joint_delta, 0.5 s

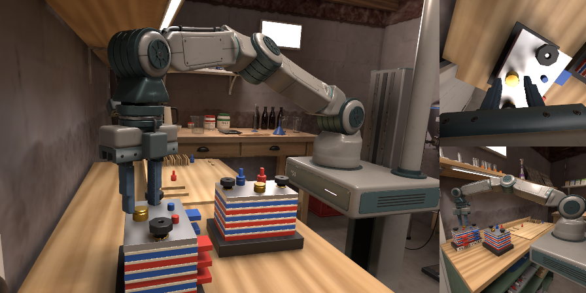R joints -13 65 41 46 -38 79 98, 678 317 1014, 0 0 -100, -83 -56 0, 36. Torso joints 590. Base. Camera 680 756 1180, -28 -95 -17, -96 27 4

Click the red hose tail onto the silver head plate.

R577388513715528421651500 B500500500
